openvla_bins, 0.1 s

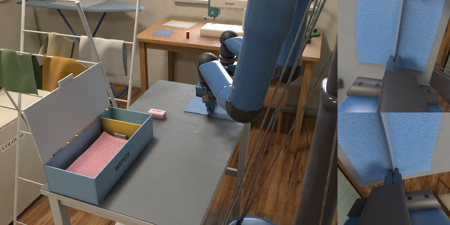R 249 -108 1547, 0 88 48, -92 -19 35, 7. L 167 -18 1381, 14 69 71, 91 18 -36, 4. Base. Camera 679, -1 -88 -48

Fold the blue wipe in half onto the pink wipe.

126 116 122 130 126 132 21 126 116 123 123 128 129 0 128 128 128
